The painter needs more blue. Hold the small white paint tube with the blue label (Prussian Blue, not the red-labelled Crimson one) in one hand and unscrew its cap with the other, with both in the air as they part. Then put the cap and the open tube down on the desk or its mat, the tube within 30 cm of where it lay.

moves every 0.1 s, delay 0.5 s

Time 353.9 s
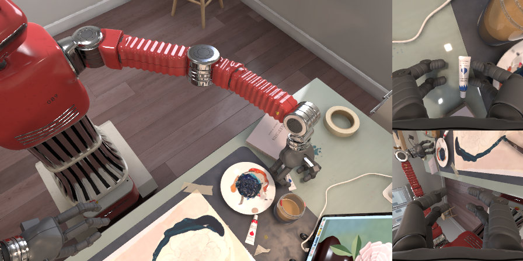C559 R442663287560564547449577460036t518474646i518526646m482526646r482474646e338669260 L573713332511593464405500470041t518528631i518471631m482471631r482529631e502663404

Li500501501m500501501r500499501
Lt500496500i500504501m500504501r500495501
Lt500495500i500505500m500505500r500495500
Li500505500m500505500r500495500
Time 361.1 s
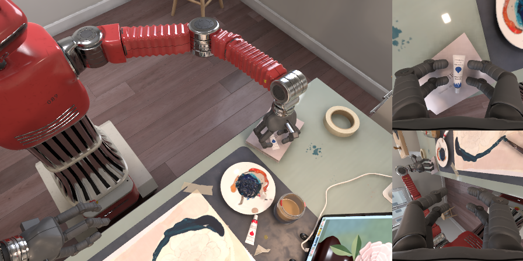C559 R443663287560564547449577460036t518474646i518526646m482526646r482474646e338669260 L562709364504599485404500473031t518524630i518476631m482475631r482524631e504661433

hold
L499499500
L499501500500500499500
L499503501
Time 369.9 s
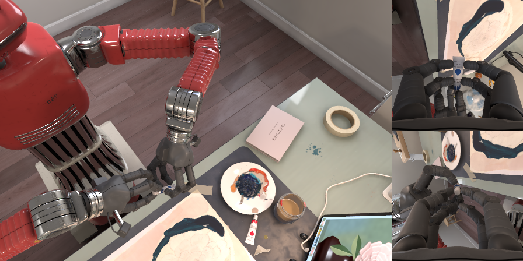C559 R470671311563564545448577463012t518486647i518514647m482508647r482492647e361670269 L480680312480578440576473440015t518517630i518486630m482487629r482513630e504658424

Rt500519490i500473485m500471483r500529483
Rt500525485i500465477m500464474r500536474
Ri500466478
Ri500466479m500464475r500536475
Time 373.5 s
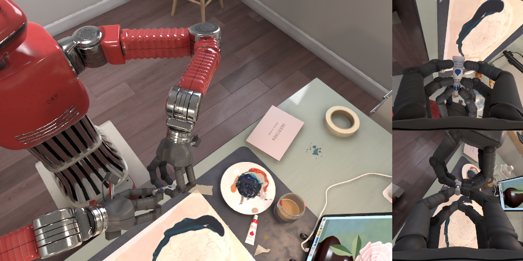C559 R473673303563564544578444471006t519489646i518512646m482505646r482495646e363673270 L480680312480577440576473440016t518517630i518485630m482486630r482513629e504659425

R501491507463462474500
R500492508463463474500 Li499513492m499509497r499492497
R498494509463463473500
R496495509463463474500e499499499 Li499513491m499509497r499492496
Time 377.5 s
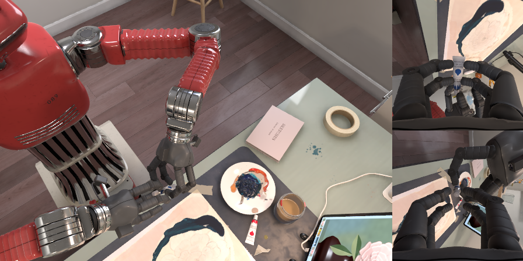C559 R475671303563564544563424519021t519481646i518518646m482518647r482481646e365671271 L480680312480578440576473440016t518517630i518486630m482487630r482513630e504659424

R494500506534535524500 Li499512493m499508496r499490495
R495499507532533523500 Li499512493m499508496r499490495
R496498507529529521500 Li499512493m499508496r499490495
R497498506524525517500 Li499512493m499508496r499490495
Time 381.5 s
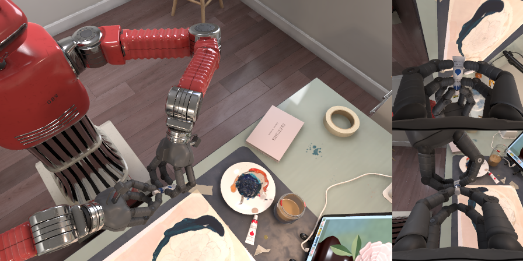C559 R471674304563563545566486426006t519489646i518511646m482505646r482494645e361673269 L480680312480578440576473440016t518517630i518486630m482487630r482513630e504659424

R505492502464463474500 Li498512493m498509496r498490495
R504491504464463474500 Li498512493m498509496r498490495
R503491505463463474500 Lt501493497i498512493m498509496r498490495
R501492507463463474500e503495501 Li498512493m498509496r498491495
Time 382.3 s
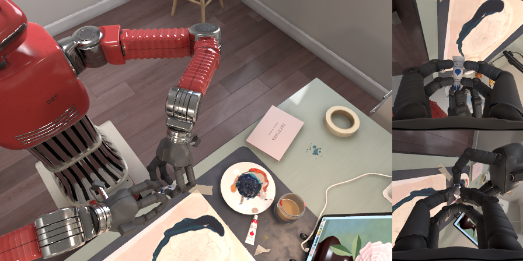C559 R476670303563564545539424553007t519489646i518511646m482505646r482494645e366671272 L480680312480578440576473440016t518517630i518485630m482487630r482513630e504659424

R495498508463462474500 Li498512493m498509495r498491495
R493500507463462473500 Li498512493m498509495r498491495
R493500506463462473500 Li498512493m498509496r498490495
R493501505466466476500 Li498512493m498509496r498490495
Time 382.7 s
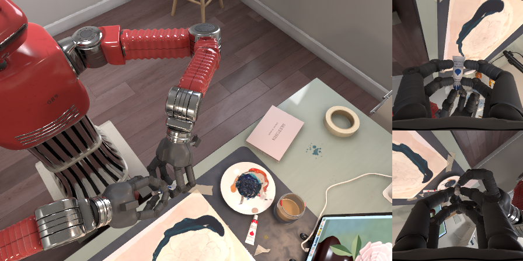C559 R476668306563564544475463589006t519489646i518511646m482505646r482494645e368670272 L480680312480578440575473440016t519517630i518485630m482487630r482513630e504659424

R494501504471471480500 Li498512493m498509496r498490495
R495502503478478484500 Li498512493m498509496r498490495
R496501502483483488500 Li498512493m498509495r498490494
R498500501490490493500 Li498512493m498509495r498490494
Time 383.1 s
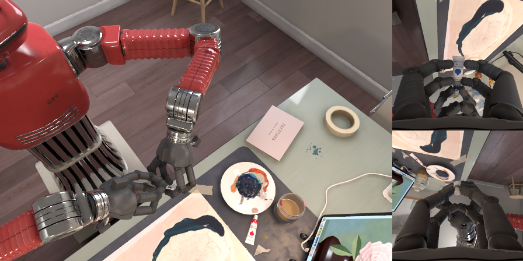C559 R474668309563564545428526565006t519489646i518511646m482505646r482494645e367671272 L480680312480578440576473440016t519517630i518485630m482487630r482513630e504659424

Li498512493m498509495r498490494
Rt499511496 Li498512493m498509496r498490495
Li498512493m498509496r498490495
Rt500510496i500484493m500487494r500512494 Lt500494496i498511493m498508496r498492495
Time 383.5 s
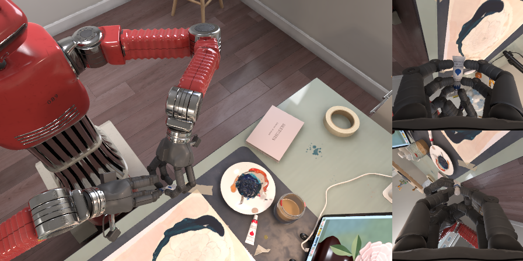C559 R472669310563564544423560522006t519489646i518511646m482505646r482494645e366673272 L480680312480578440576473440016t519517630i518486630m482487630r482513630e504659424

Rt500509496i500486494m500490495r500510495 Lt500495497i498509495m498506497r498494496
Rt500507497i500488495m500491496r500508496 Lt500496498i498508496m498504498r498495497
R499498500i500489496m500492497r500507497 Lt499497498i498506497m498503499r498496498
Rt500506498i500490496m500493497r500507497 Li498506497m498502499r498496498
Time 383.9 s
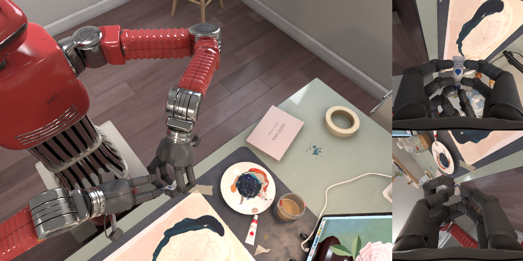C559 R472669311563564544426566510007t518488646i518511646m482505646r482494645e365673272 L480680312480578440576473440016t519517630i518486630m482487630r482513630e504659424

R498497500i500491496m500494497r500506497 Lt500497498i498505497m498502499r498497498
R497496500 Li498505497m498502499r498497498
R497495499t500506498i500492497r500505498 Lt500498499i498504498m498502499r498497499
R497495499m500495498 Li498505498m498502499r498497499
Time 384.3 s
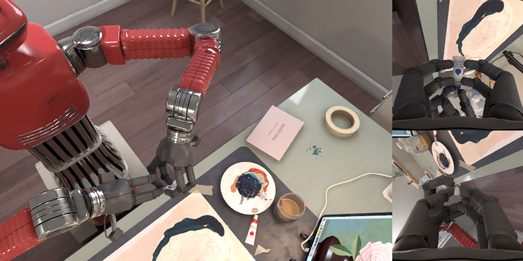C559 R472669310563564544426566510007t518488647i518511646m482505646r482494645e365673272 L480680312480578440576473440016t519518630i518486630m482487630r482514630e504659424

R497497499t500506498 Li498504498m498502499r498497499
R498498500 Li498504498m498502499r498498499
Li498504498m498502499r498498499
Li498504498m498502499r498498499
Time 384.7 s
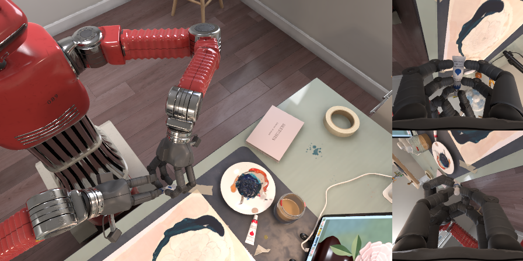C559 R471668310563564544426566510007t518488647i518511646m482506646r482494645e365673271 L480680312480578440576473440017t519518630i518485630m482486630r482514630e504659424

Li498504498m498502499r498497499
R499498500 L500498501i498504498m498502499r498497499
R498497500 L502499502i498504498m499502499r498497499
R496495498 L504499505500501499500i498504498m499502499r498497499
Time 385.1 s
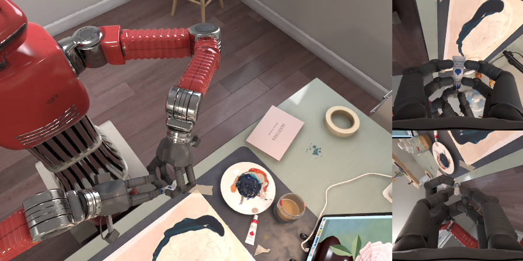C559 R470668309563564544426566510008t518488647i518511646m482506646r482493646e364673271 L480680312480578440576473440017t518518630i518485630m482485630r482515630e504659424

R494493497 L506499507500502498500i498504498m499502499r498497499
R491492495500500501500e493494495 L509499509501505495500i498504498m499502499r498497499
R488493493500501502500 L512500510502510492500i498504498m499502499r498497499
R489501492499501504500i499493497 L515500512502517487500i498504498m499502499r498497499
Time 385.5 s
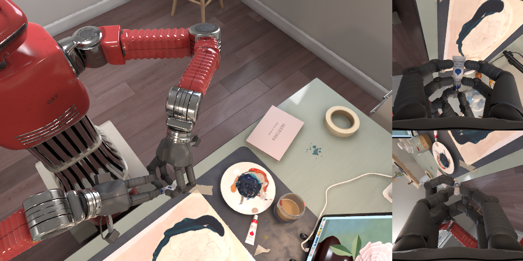C559 R470668309563564544426566510008t518488647i518511646m482506646r482493646e365673271 L480680312480578440576473440017t518518630i518485630m482485630r482515630e504659424

R491510494497501507500 L517501514503522482500i498504498m499502499r498497499e500495502
R494518497496502509500 L520501517504527480500i498504498m499502499r498497499e500494501
R497520499495502511500 L522501519505529480500i498504498m498502499r498497498e499494501
R499521500493502512500 L525502521505531480500i498504498m498502499r498497498
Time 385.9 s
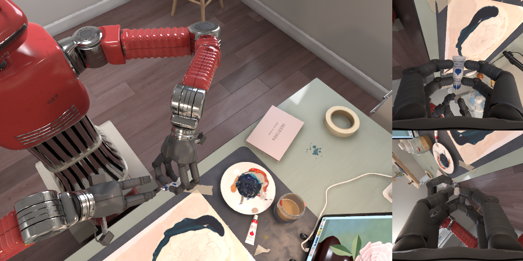C559 R467665308562564544425566510008t518488647i518511646m482506646r482493646e363671270 L484680315481579442571470436017t518518630i518485630m482485630r482515630e504659426

R500520502493502512500i499492497 L527503524505531481500i498504498m498502499r498498498
R500523502493502512500i499492497 L529504525506532483500i498504498m498503499r498498499
R501521500493503512500i499492497 L531503525507533484500i498504498m498503499r498498499
R501519502493503512500i499493497 L531502526507533485500i498504498m498502499r498497499
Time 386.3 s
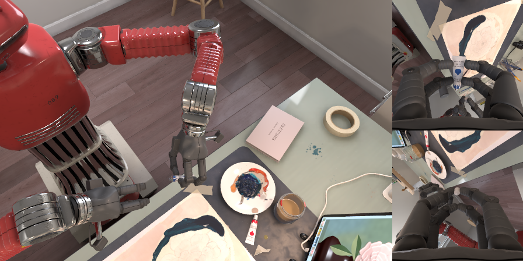C559 R464671305556572540419558509008t518488647i518512646m482506646r482493646e361670268 L492681321484586452537460416017t518518630i518485630m482485631r482515631e504657427

R500520502493502512500i499493498 L531502526507533486500i498503498m498502499r498497499
R501521501492502512500i498493498 L532505526507534487500i498503498m498502499r498497499
R501521501492503512500i498492497 L530507525508535488500i498504498m498502499r498497499
R501520502492503512500i498492497 L528511524509536490500i498504499m498502499r498497499
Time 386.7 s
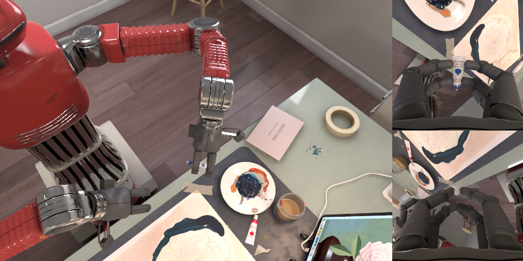C559 R464681305544585531410544507008t518488647i518512646m482506646r482493646e365666271 L504684331488593465485464408017t518518630i518485630m482485630r482515630e504656429

R501519502492503511500i498492497 L525515521509535491500i498504499m498502499r498497499
R500518501492502511500i498492497 L521520517508532493500i498504499m498503499r498497499
R500516501492502511500i498492497 L517523514508528495500i498504498m498503499r498498499
R501514501493503510500i498492497 L511524510506521497500i498503498m498503499r498498499
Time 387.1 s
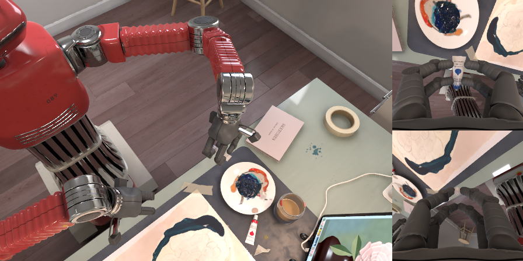C559 R464690305529594521404528506008t518488647i518512647m482506646r482493646e371664275 L517686342493598480438480424017t518518630i518485630m482485630r482515630e504656429

R501514501494503509500i498492497 L507524507504515498500i498503498m498503499r498498499e500504503
R500513502495502507500i498492497 L505523505502509498500i498503498m498503499r498497499
R500511501497501504500i498492497 L503520503i498504498m498503499r498497499
R499509500498501502500i498492497 L501518501i498504498m498502499r498497499
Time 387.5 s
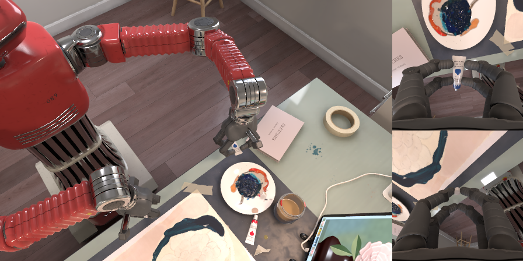C559 R464699305513599509401512508008t518488647i518512647m482506646r482493646e378662280 L527694351498600494408495461017t518518630i518485631m482485631r482514630e504657429

R499509501i498492497 L500517501i498503498m498502498r498497498
R500508501i498492497 L499515501i498503498m498503498r498497498
R500506501i498492497 L499512501i498503498m498503498r498497498
R499504501i498492497 L499509500i498504498m498503499r498498499
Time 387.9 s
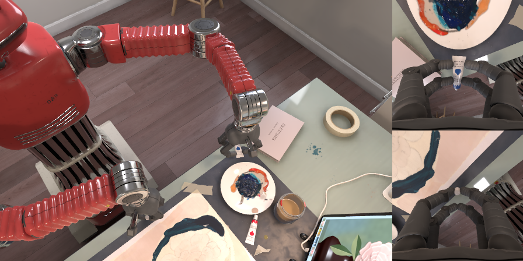C559 R464705305501600501401501511008t518488647i518512647m482506646r482493646e384661286 L531704353500600500402500479017t518518630i518485630m482486631r482515630e504659430

R499503501i498492497 L500507500i498504498m498502499r498498499
R499502500i497492497 L499504500i498503498m498502499r498498499
L499502501i498503499m498502499r498497499
L500500501i498503499m498503499r498497499
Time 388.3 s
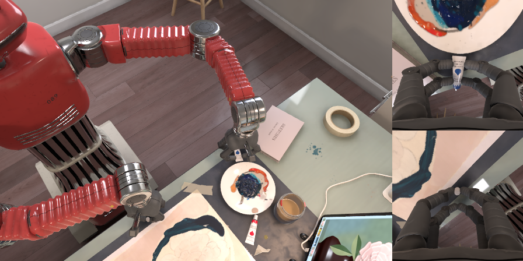C559 R464709305500600500401500511008t518488647i518512647m482506646r482493646e385663286 L531711354500600500402500479017t518518630i518485630m482485630r482514630e504662431

Li498503499m498503499r498497499
Li498503498m498502499r498497499
Li498504498m498502499r498497499
R500499500500500500500 Li498503498m498502499r498497499
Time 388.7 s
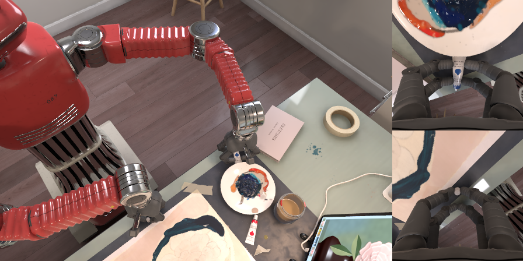C559 R464711305500600500401500511008t518488647i518512647m482506646r482493646e385664286 L531715353500600500402500479017t518518630i518485630m482485630r482515630e504663431

Li498503499m498502499r498497499
Li498503499m498502500r498497499
Li498503499m498502500r498497499
Li499503499m499502499r498497499
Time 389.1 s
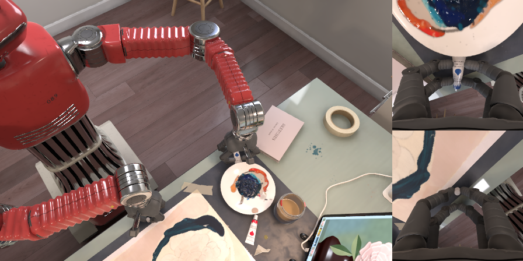C559 R464711305500600500401501511008t518488647i518512647m482506646r482493646e385664286 L531715354500600500402500479017t518518630i518485630m482486630r482515630e504663431

Rt500504498i500494498m500497499r500503499 Lt500499499i499502499m499501499r499499499
R499501501t500498499i500500499m500505500r500495500 Lt500501500i500500499m500500499r500500501
Rt500492500i500507500m500513501r500488501 Li500499500m500499500r500501500
Rt500491500i500509500m500514501r500487501 Lt500501500r500501500
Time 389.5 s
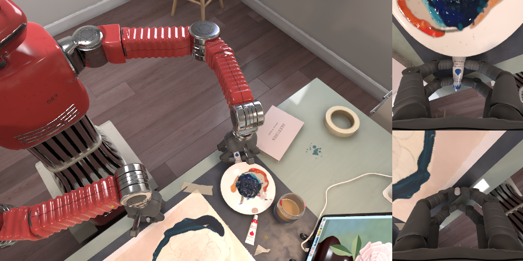C559 R464711305500600500401500511008t518488647i518512647m482506646r482493646e385664286 L531715354500600500402500479017t518518630i518485630m482486630r482515630e504663431

Rt500491501i500510501r500490501 Lt500502500i500498500m500499500
Rt500492501i500509501r500493501 Lt500502500i500497500m500498500r500502500
Rt500493501i500507501r500493501 Lt500505500i500494500m500494500r500507500
Ri500506501r500494501 Li500494500m500493500r500507500
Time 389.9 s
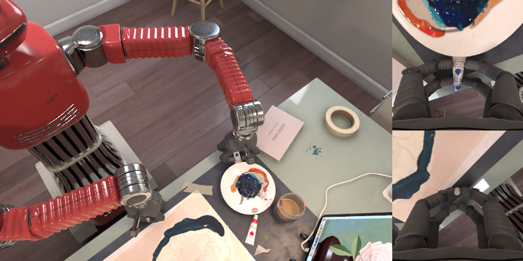C559 R464711305500600500401500511009t518487646i518512646m482508646r482491646e385664286 L531715354500600500402500479017t518519630i518485630m482485630r482515631e504663431

Rr500494501 Lt500502500
Li500497500
Rt500499501
Ri500503501r500496501
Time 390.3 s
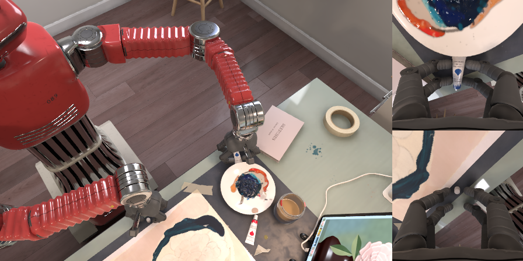C559 R464711305500600500401500511025t518479646i518520646m482520647r482482646e385664286 L531715354500600500402500479022t518521630i518483630m482483630r482517630e504663431

Rt500500501i500502502
hold
R500499500i500501501r500498501 L499497500
R500497500t501501500i500501501r500500501 L499494500
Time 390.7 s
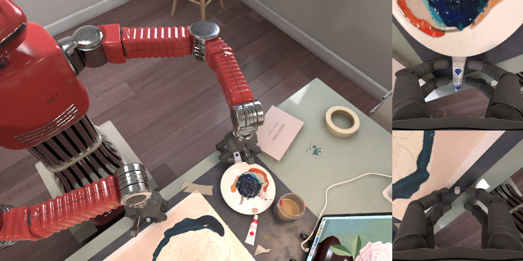C559 R464711305500600500401501511030t518477646i518523646m482521647r482479646e385664286 L531715354500600500402500479030t518524630i518477630m482477630r482523630e504663431

R500491500i500500501 L500488500
R499483501t500502499i500499500r500502500 L500482501
R499474501i500498499r500503499 L499474501
R499467501i500498499e502479502 L499468501
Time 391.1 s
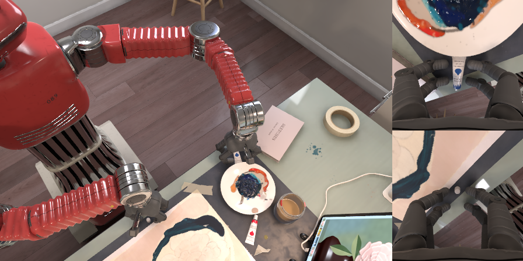C559 R464711305500600499401501511030t518477647i518523647m482521647r482476647e385664286 L531715354500600500402500479031t518524630i518477630m482477630r482523630e504663431

R500461501e503469504 L499462500
R500456501e503466506 L500456500
R499456501e503471507 L500456501
R499461500e502472507 L499461501
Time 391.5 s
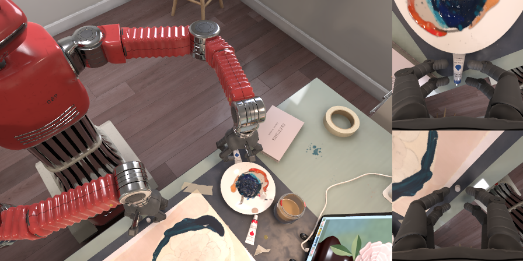C559 R464708305500600500401500511029t519478647i518523648m482521647r482476647e385662286 L531711354500600500402500479031t518524630i518477630m482477630r482523630e504662431

R499470500e500474506 L499470501
R500479501 L499479500
R499489501i500499500 L500488500e499492499
R499496501
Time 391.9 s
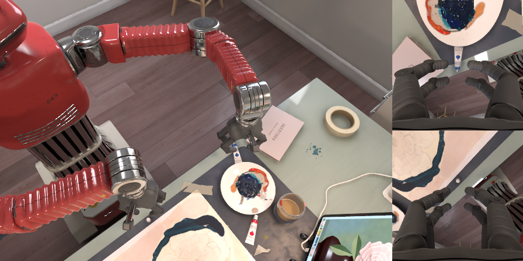C559 R464690305500600500401500511026t519479646i518522647m482521647r482479647e386651288 L531694354500600499402500479031t518524630i518477630m482477630r482523630e504657429

L500498501
hold
hold
hold
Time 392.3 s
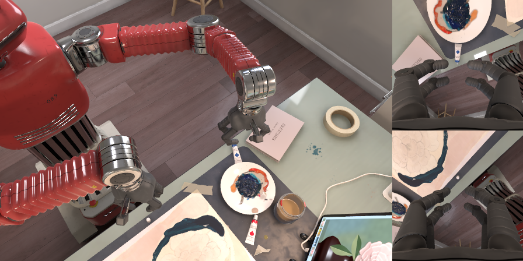C559 R464679305501600500401501511026t519479646i518522647m482521647r482479647e386641290 L531683354500600499402500479031t518524630i518477630m482477630r482523630e504653426

hold
hold
hold
hold
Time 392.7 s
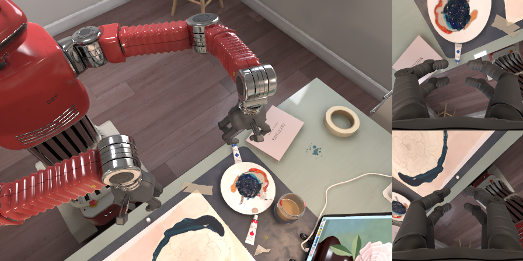C559 R464679305500600500401501511026t519479646i518521647m482521647r482479647e386641290 L531682354500600500402500479031t518524630i518477630m482477630r482523630e504651426

hold
hold
hold
hold
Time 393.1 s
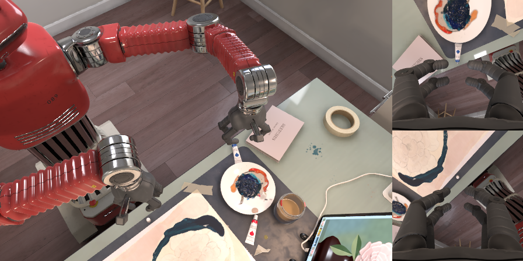C559 R464679305500600500401501511026t519479646i518521647m482521647r482479647e386641290 L531682354500600500402500479031t518524630i518477630m482477630r482523630e504651426

hold
hold
hold
hold
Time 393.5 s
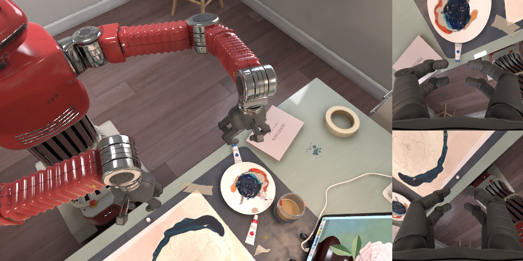C559 R464679305500600500401501511026t519479646i518521647m482521647r482479647e386641290 L531683354500600500402500479031t518524630i518477630m482477630r482523630e504651426

hold
hold
hold
hold
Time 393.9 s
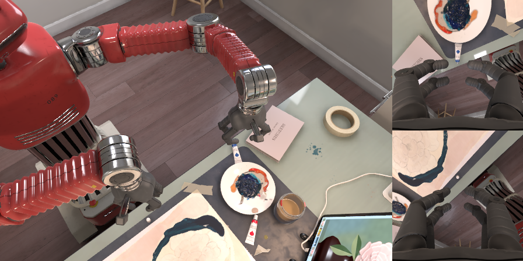C559 R464679305500600500401500511026t519479646i518521647m482521647r482479647e386641290 L531683354500600500402500479031t518524630i518477630m482477630r482523630e504651426

done
